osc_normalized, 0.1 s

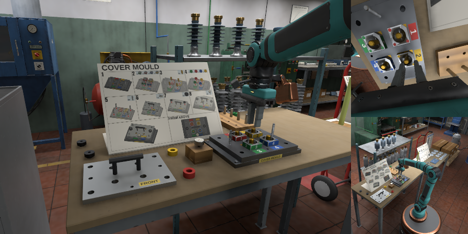R 473 -227 77, 0 1 -100, 96 -28 0, 24. Base. Camera 81 434 315, 75 -60 -30, -62 -78 1

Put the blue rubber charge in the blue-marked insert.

[0.096, -0.076, 0.048, 0.042, -0.005, -0.071, 0.50, 0.000, 0.000, 0.000]
